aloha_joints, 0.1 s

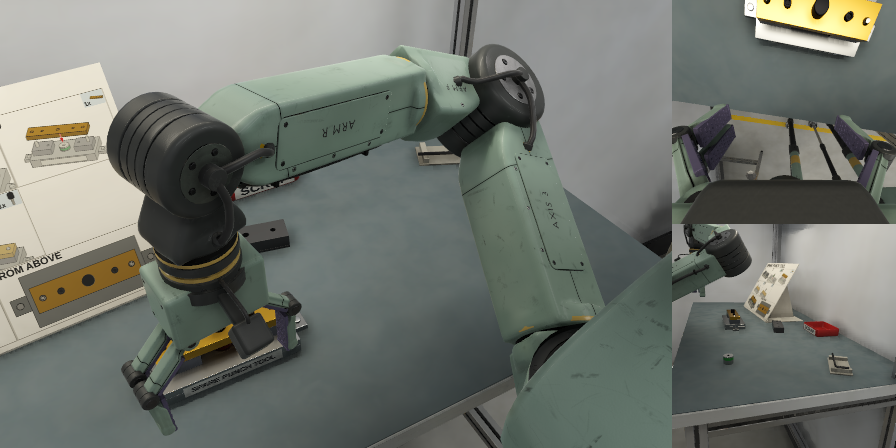R joints 33 114 -58 122 -52 102 -80, 481 197 122, 0 0 -100, 0 -100 0, 120. Torso joints 572. Base. Camera 142 310 587, 63 -45 -64, -60 -80 -2
[0.582, 1.991, -1.004, 2.125, -0.903, 1.773, -1.403, 1.00, 0.572, 0.000, 0.000, 0.000]

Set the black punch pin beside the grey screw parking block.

[0.583, 1.993, -1.001, 2.128, -0.902, 1.773, -1.401, 1.00, 0.572, 0.022, 0.006, -0.012]
